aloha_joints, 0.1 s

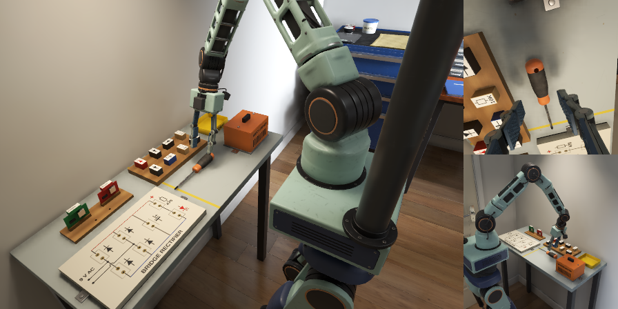R joints 26 41 5 106 21 42 51, 478 -98 88, 1 31 -95, -100 0 -1, 56. Torso joints 422. Base. Camera -75 551 655, 45 -67 -59, -85 -53 -4
[0.460, 0.716, 0.082, 1.842, 0.363, 0.738, 0.884, 0.41, 0.422, 0.000, 0.000, 0.000]

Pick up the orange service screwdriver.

[0.586, 0.818, 0.142, 1.766, 0.421, 0.822, 0.759, 0.41, 0.422, 0.000, 0.000, 0.000]
